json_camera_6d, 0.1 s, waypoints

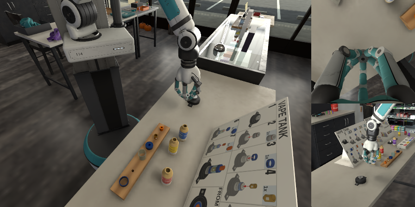R 149 -39 689, 12 77 63, -73 -36 57, 19, tips 0 -17 146, 17 -5 146, 11 14 146, -10 14 146, -17 -6 146. Camera 1434, 1 -73 -69
{"arm": {"position": [0.149, -0.039, 0.689], "rotation": [-0.668, 0.530, -0.522, -0.735, -0.361, 0.574], "gripper": 0.019, "thumb": [0.000, -0.017, 0.146], "index": [0.017, -0.005, 0.146], "middle": [0.011, 0.014, 0.146], "ring": [-0.010, 0.014, 0.146], "little": [-0.017, -0.006, 0.146]}}

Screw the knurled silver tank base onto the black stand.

{"arm": {"position": [0.180, -0.066, 0.721], "rotation": [-0.553, 0.574, -0.604, -0.833, -0.348, 0.431], "gripper": 0.004, "thumb": [0.000, -0.004, 0.139], "index": [-0.002, -0.001, 0.135], "middle": [-0.001, -0.002, 0.134], "ring": [0.002, -0.001, 0.135], "little": [0.001, 0.000, 0.135]}}
